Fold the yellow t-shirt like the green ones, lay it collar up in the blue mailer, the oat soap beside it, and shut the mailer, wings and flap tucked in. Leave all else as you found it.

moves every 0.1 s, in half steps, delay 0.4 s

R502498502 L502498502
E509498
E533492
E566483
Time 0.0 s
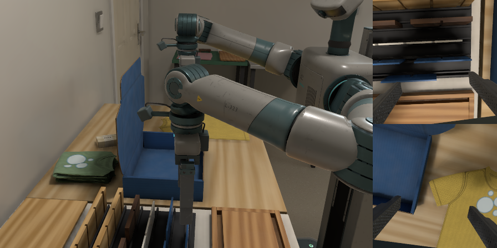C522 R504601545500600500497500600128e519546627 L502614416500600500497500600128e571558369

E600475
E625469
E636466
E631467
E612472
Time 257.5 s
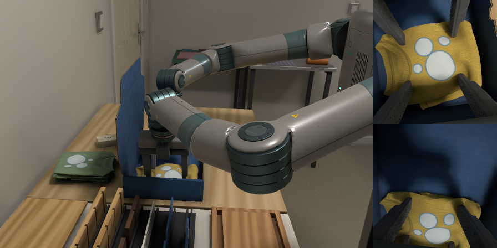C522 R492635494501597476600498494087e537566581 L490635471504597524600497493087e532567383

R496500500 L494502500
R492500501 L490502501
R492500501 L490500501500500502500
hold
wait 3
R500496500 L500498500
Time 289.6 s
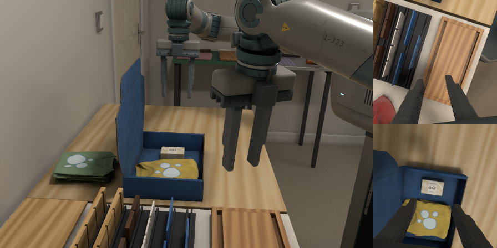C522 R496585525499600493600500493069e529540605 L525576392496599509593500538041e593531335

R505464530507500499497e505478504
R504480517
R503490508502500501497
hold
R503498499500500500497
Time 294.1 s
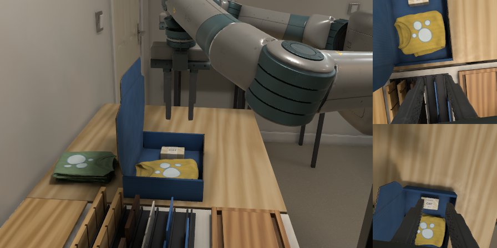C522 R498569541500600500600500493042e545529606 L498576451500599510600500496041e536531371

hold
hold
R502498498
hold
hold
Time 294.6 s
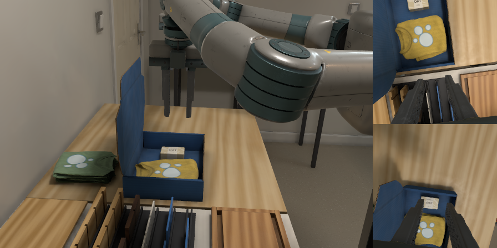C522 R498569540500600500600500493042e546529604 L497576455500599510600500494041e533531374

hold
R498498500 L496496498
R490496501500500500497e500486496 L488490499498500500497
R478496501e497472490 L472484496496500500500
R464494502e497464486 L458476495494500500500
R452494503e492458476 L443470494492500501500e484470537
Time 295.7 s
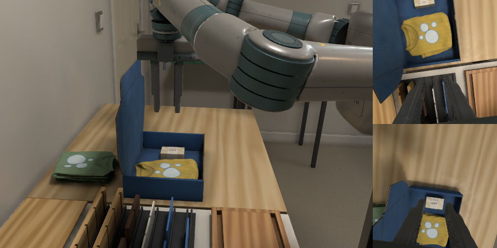C522 R491568540500600500600500493036e545524603 L489573454501600507600500493038e532529378

R426500505 L414494500
R434500504 L424498501496500502500
R452500503 L442498500
R468498502 L462498501
L482498499
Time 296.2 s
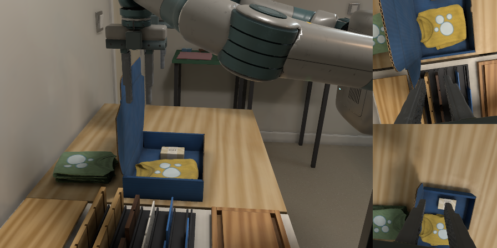C522 R476567541501600500600499493036e542516594 L472568452501600502600499493035e528521389

hold
hold
hold
hold
hold
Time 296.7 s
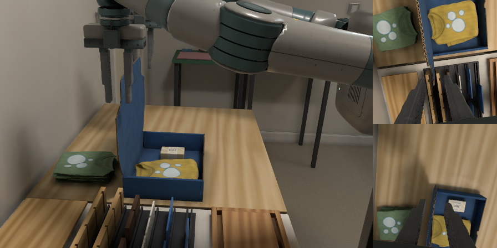C522 R468568542500600500600500493036e539516587 L462568452500600500600500493035e525520398

hold
R504498502
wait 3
R504502500 L500502500
R504508500 L498506500
R504518500 L498516500
R504526500500500500497 L500526502500500500497
R504534500 L500534502
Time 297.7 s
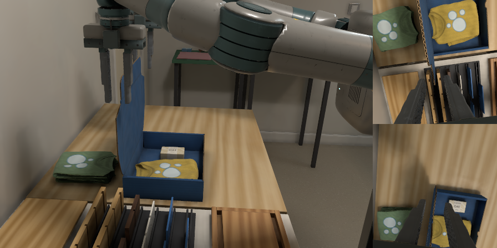C522 R468568542500600500600500493036e539517587 L462568452500600500600500493035e525520398

R502538500 L502540500500500500497
R502542500500500500497 L502542500
R502542500 L504542500500500500497
R504540500500500500497 L502538500
R502536500 L504536500500500500497e498520500
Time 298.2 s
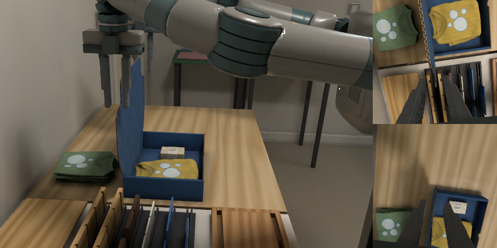C522 R468572542500600500600500493033e539519588 L461572453500600500600500493032e525522398

R502528500500500502497 L502528500e498510504
R504520500 L504518500500500500497e498508504
R504510500500500500497
L502502500500500502497
R502498500500500500497
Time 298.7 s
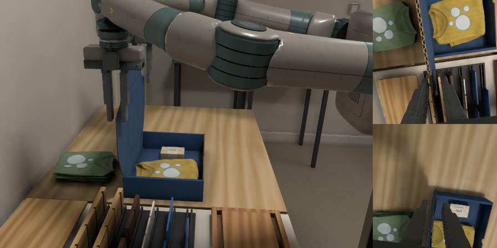C522 R468580542500600500600500493027e538523589 L461580453500600500600500493023e524527397

L502500500500500500497
R502498500500500500497
L504498500500500500497
R504498500500500500497
hold
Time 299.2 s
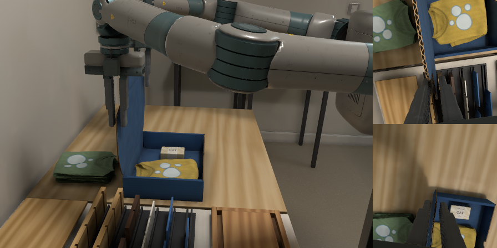C522 R468583542500600500600500493018e538525590 L461583453500600500600500493017e524528396

hold
hold
R502498500
hold
R502498500500500500503
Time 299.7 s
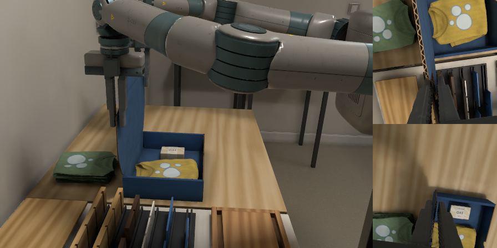C522 R468583542500600500600500493012e538525590 L461583453500600500600500493011e524528396

hold
R502498500500500500497
hold
hold
R504498500
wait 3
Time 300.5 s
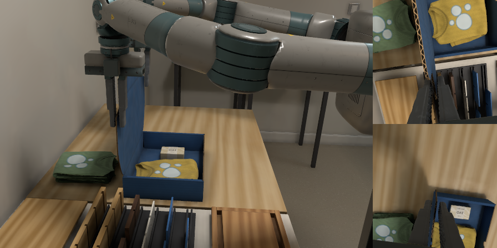C522 R468583542500600500600500493015e538525589 L461583453500600500600500493011e524528396

L502498500500498500500
R504498500500502500500 L504498500500496500500
R506498500500508500503 L506498500500492500500
R508498499500516500500 L508498499500484500500
R510498499500526500497 L510498499500474500500
R514498497500534502500 L514498501500466500500
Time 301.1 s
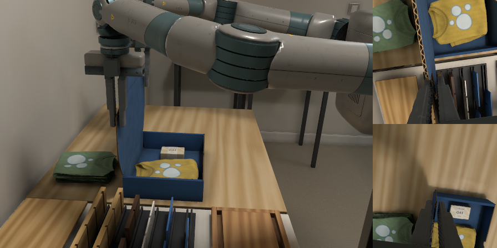C522 R468583542500600500600500493012e538525590 L461583453500600500600500493011e524528396

R516498497498540502500 L516498501500460500500
R516498495498544500500 L516498503500456500500
R516498495498544500500 L516498503500454500500
R516498493500544500500 L516498505500454500500
R516498493500544500503 L516498505500456500497
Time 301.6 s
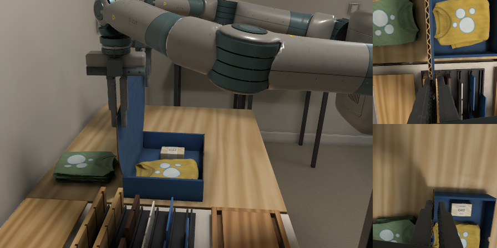C522 R469583542500600500598500481012e538525590 L462583453500600500600500506011e525528395

R516498493500546500500 L519498507500456500508e500496502
R516498493500546500497 L519498507502454498500
R515498491500546500500e500494496 L517498507502454498500
R515498489500546500497 L515498509502454498500
R513498487500546500500 L515498511500454500500
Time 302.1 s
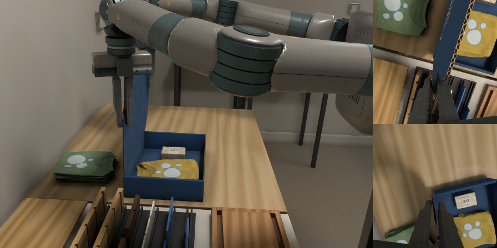C522 R471583541500600500588500452015e539525592 L465583453499600500593501537008e525529394

R513498485498544500500 L513498513500454500500
R511498483498544500500 L513498515500454500500
R511498483498544500500 L511498515502454500500
R509498483500546500500 L511498515502454500500
R509498481500546500500 L511496515502454500500
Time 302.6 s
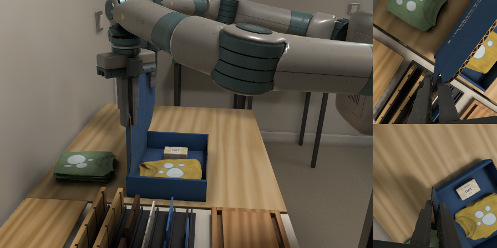C522 R474583540499600501568501426011e540523593 L468583454500600500577500564011e526528392

R509496479498546500500 L511496517502456500500
R509496481498546500500 L511496517502456500500e495496514
R507496481498546500500 L509496517502456500500e497494512
R505496482498544500500 L509496519502454500500
R505496480498544500500 L507498520502454500500
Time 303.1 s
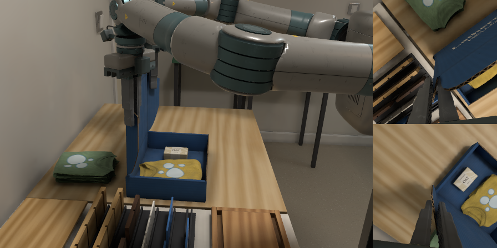C522 R476583537500600501541501409011e540523593 L469583456499600499552501585010e525528393

R503498480498544500500 L507498520502454500500
R503498480498546500500 L505498520502456500500
R501498480500546502500 L503498520502456500500
R501498480500546502500 L503498518502456500500
R499498480500544502500 L501498518500454500500
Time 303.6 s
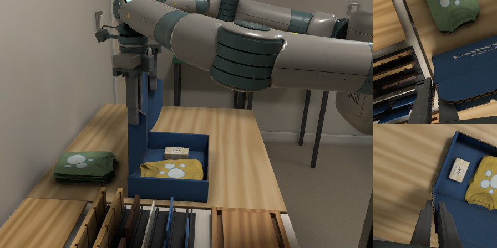C522 R476583534500600500511500401011e539522591 L471583459500600499523501597010e525527394

R499498482498544500500 L501498516500454500500
R497498482498544500500 L499498518500454500500
R497498482498546500500 L499498520502456500500e495498520
R497498482500544500500 L499498520502456500500e494494524
R504498504500488500500 L504498496500512500500e498502504
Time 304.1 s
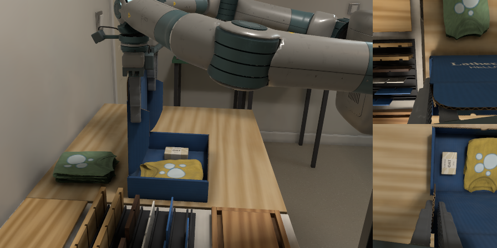C522 R476583531500600501479501402011e539521589 L471583462500600500491500600010e524527396

hold
hold
hold
hold
hold
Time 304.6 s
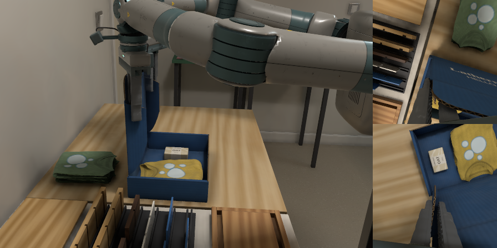C522 R475583529500600501454501411011e538521587 L470583464500600500465500594010e524526399

R502498500500496500504 L504498500500504500504
R504498500500490500500 L504498498500510500500
R504498502500482500500 L506496496500518500500
R504496504500474500504 L506496496500526500508
R506496506500470500500 L506496494500532500500
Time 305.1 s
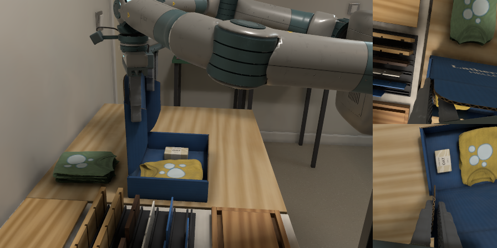C522 R476583531500600500465500406010e538521588 L471583463500600500477500597010e524527398

R507496508500466500503 L505496492500534500503
R507496508500464500500 L507496491500536500500
R507496508500464500503 L507496491500536500504
R504496506500464500500 L507496491502536500500
R504496506500468500500 L507496491502534500500
